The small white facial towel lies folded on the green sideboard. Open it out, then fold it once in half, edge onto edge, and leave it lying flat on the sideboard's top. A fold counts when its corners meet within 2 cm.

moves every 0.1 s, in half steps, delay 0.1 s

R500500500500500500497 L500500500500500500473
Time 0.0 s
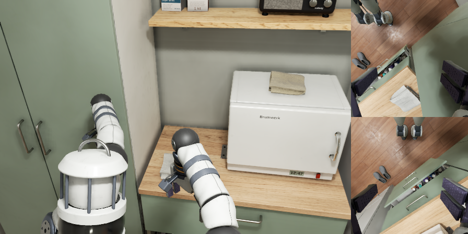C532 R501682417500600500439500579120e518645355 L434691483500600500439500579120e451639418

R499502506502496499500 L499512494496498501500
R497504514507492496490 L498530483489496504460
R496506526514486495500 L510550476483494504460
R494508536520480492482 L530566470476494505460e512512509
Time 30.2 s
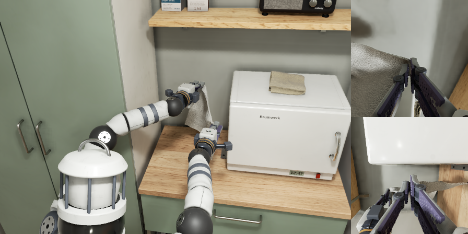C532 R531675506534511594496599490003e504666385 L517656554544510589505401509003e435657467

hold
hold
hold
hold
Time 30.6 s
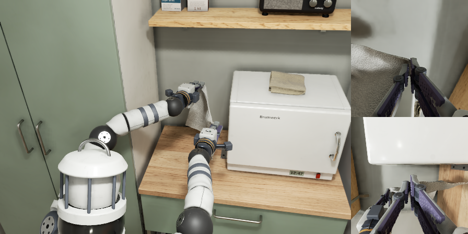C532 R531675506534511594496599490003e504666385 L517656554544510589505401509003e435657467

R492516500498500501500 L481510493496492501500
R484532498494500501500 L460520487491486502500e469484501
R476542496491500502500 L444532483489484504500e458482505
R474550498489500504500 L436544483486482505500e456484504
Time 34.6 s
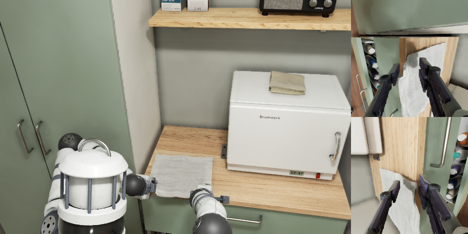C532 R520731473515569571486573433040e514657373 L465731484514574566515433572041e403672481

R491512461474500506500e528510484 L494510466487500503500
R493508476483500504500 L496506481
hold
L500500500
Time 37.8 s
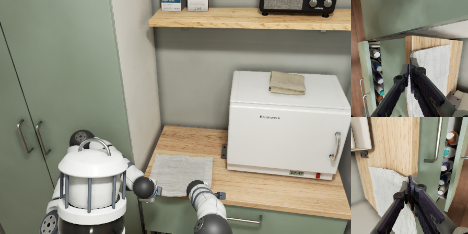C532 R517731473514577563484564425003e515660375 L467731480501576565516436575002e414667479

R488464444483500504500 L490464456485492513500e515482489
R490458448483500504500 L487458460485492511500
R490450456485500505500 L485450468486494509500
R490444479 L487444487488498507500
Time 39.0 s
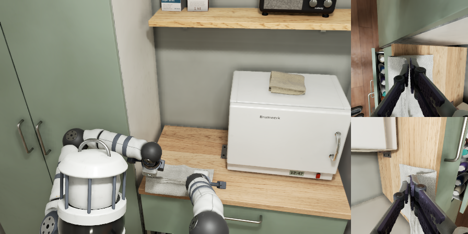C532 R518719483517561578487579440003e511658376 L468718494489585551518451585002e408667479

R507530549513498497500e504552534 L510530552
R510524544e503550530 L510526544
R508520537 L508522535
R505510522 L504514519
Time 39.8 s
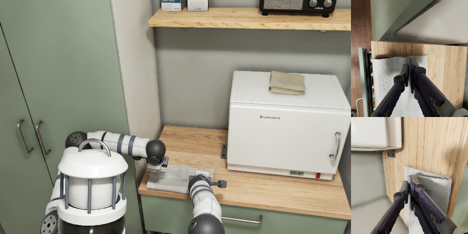C532 R520725492517556581488583445003e511669383 L470724505490585552518450585002e409671481

R500500502
R501500504 L501500502
R503504513502500499500 L503506513501498502500
R505508524504500499500 L506512526501498504500
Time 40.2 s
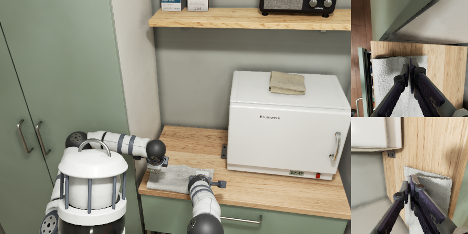C532 R520726494517556581488583446003e511670384 L470725506489585552518450585002e410671481

R507510530506500499500 L509514533501498504500
R509508531506500499500 L509514533501498504500
R507508530507500497500 L509512533503496505500
R507508532507500497500 L509512533503496505500
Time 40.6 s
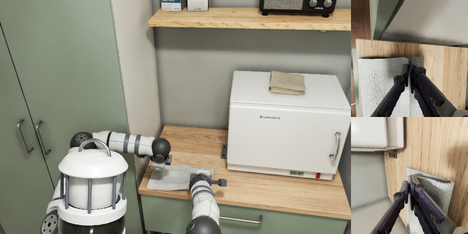C532 R522728500518553583489585448003e509677387 L472727513485584552518450585002e414672481

R507508532506500499500 L509512533503498505500
R508506527504500499517 L508510529501498504513
R506496520 L505504522
R503488513 L503498513
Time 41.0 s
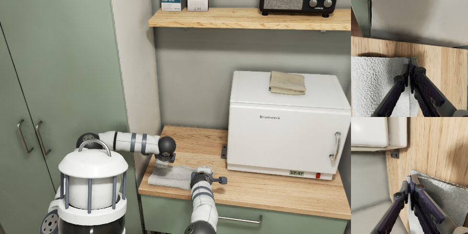C532 R523729505518551584490586450003e508686390 L474729519481583552518451585002e418673481

R503490507e501516502 L501496506
Re509518498
Re511518496
R500498502502500500518 L500500500500500500513
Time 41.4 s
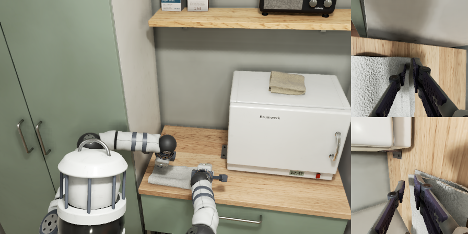C532 R523727506518550585490586451020e509689390 L474729520481583553518450585015e419673481

R501492504e501512502 L501498504
R503486507 L502496509
R503492505
R499494504 L500496502
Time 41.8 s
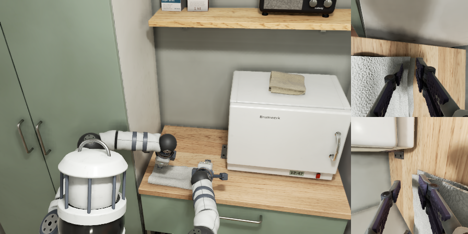C532 R524726507518550585490587451038e508691391 L474729521481583552517450585028e419673480

R499488504 L500482502
R501476504500500500503 L501466504500500500503e499494498
R499462494498500500500 L499446494
R497452479494500501514 L493432478498500501517
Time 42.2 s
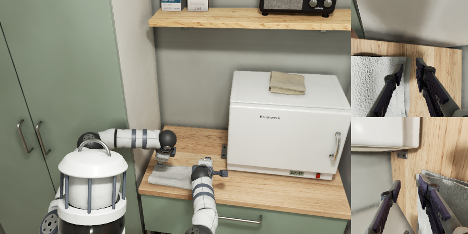C532 R523721507518550585489586451038e508689391 L474722521481583552517450585031e418671480

R494444454485500503500 L487430450493500503500
R491446432476500507520 L480440429489500504515
R490446420470500507500 L476446418485500505500e481478492
R489448415466498506513 L475452414483500504518
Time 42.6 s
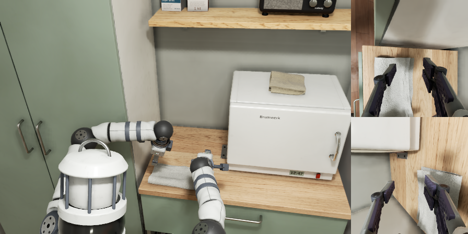C532 R522709494516563576487578438064e515674383 L470708507480586547519457588060e414664477

R489452417466498506500e514454466 L476456416483498504500
R489456424470500507506 L477458421485498505509
R492466439476500507500 L482466436486500505500
R494474457483500504500 L488476456489500504500
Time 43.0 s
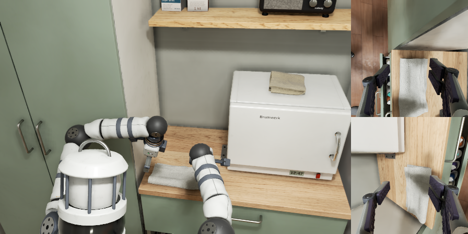C532 R520699478513578562484563424080e517665376 L466699491479590538520466592080e412660475

R497490479489500504500 L493490478
L497498493
R500502500
hold
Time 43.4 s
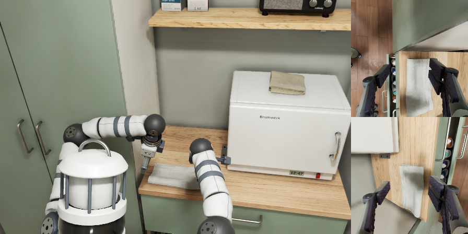C532 R519698476512581558483559421080e516664376 L465698488478591535520469593080e412659474

L501504502500500500483
L506520510501500496500
L512540519502502492460
L516556526501504488500
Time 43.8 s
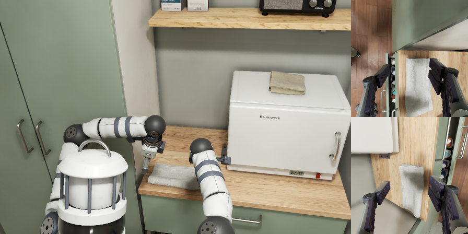C532 R519698475512581558483559421080e516664376 L466702490480591536520468593078e411660475

L518562529502506484460
L519568531502506484460
L519566531504506484463e483542521
L516562528503504486500e484536517
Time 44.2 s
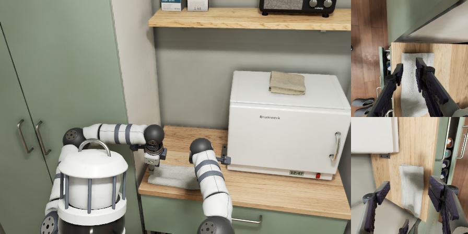C532 R519698475512581558483559421080e516664376 L470716497491592538520465591003e408668479

L513558522503504488500e485530513
L507548514
L504538509501502496500
L503530507
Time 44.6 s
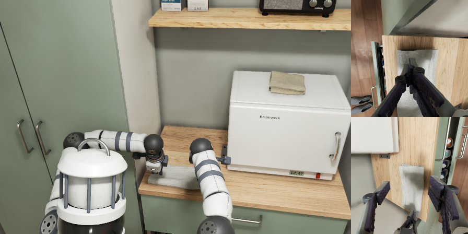C532 R519698476512581558483559421080e516663376 L472726500497592539519462591000e406673481

L503522507
L504512511
L505504514
L505500515
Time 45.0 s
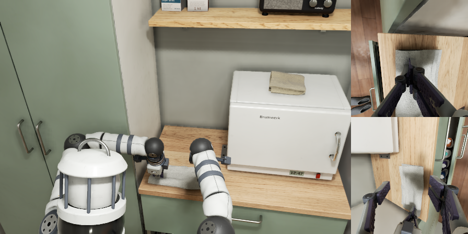C532 R519698476512581558483559421080e516663376 L473729503497592539519462591000e407674482

L505500514
L502500509
hold
hold
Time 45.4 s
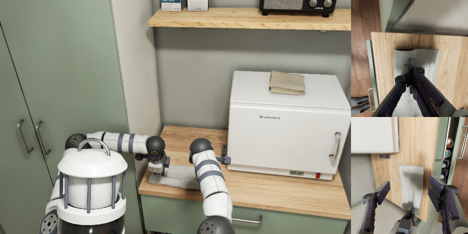C532 R519698476512581558483559421080e516663376 L473730505497592539519462591000e407674482

hold
L502500500e501490496
Le501468488
Le505448479
Le508440473
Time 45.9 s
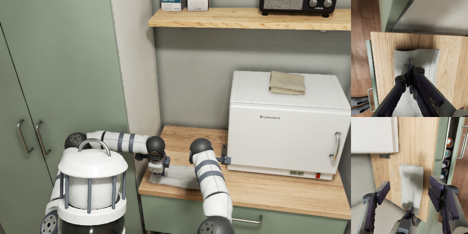C532 R519698476512581558483559421080e516664376 L474730505498592539519462591000e408668479

Le513442470
Le516440465
Le522442460
Le527444457
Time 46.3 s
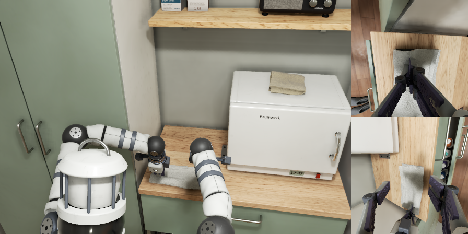C532 R519698476512581558483559421080e516664376 L474730505497592539519462591000e412655472

Le532446452
Le528456457
hold
L500498500
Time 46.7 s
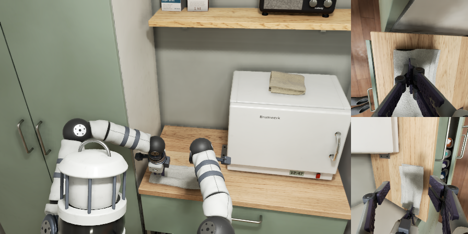C532 R519698475512581558483559421080e516664376 L474729505498592539519462590000e417647464

hold
hold
L500498500498500501510
L501484504494502507507
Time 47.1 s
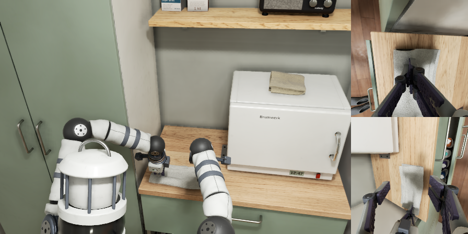C532 R519698475512581558483559421080e516664376 L474729505497592538519463591000e417647464

L504470511489504514512
L508468520483506519500
L507474530480508522515
L507484539480508524500
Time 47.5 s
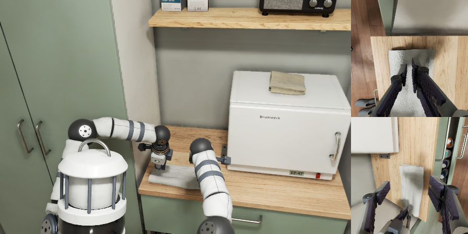C532 R519698475512581558483559421080e516664376 L475723509487595528527476593004e423650466

L508492543480508524526
L510498545480508522500
L508498543483506521504
L505500532488504516500
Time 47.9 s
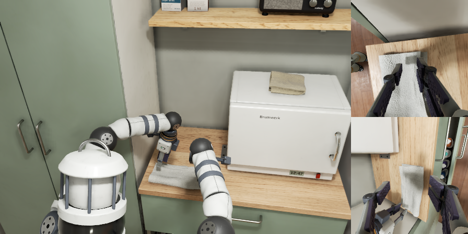C532 R519698476512581558483559421080e516664376 L476721518472595514534496594034e439663469

L504500519493504511500
L502500511
hold
hold
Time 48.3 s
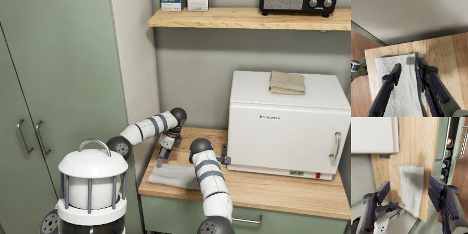C532 R519698476512581558483559421080e516664376 L477721520468594511536501593034e445669469

hold
L498516508491500496500
L496530516483500494500
L494536515483500494500
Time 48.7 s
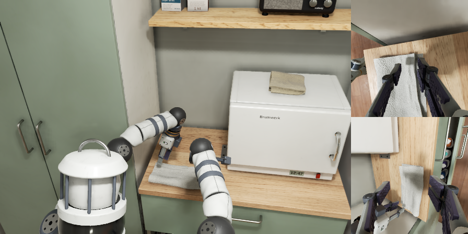C532 R519698475512581558483559421080e516664376 L476724522470595506536506593034e447676470

L496532507489500495500e531570501
L499526504e515538499
L500522500500500500490e492498508
L499512498e475468511
